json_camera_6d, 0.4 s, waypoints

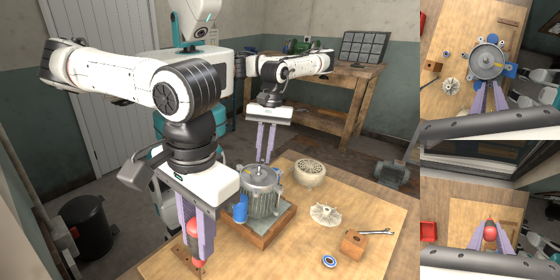R -20 170 386, 3 87 49, -70 -33 63, 29. L 167 57 732, -5 95 31, -93 -15 33, 18. Base. Camera 597, -2 -87 -49
{"right": {"position": [-0.020, 0.170, 0.386], "rotation": [-0.709, 0.361, -0.605, -0.705, -0.332, 0.627], "gripper": 0.029}, "left": {"position": [0.167, 0.057, 0.732], "rotation": [-0.360, 0.270, -0.893, -0.932, -0.155, 0.329], "gripper": 0.018}, "base": [0.000, 0.000, 0.000]}

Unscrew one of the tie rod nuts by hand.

{"right": {"position": [-0.020, 0.169, 0.386], "rotation": [-0.709, 0.361, -0.605, -0.705, -0.332, 0.627], "gripper": 0.000}, "left": {"position": [0.167, 0.056, 0.732], "rotation": [-0.400, 0.267, -0.877, -0.915, -0.164, 0.367], "gripper": 0.009}, "base": [0.000, 0.000, 0.000]}
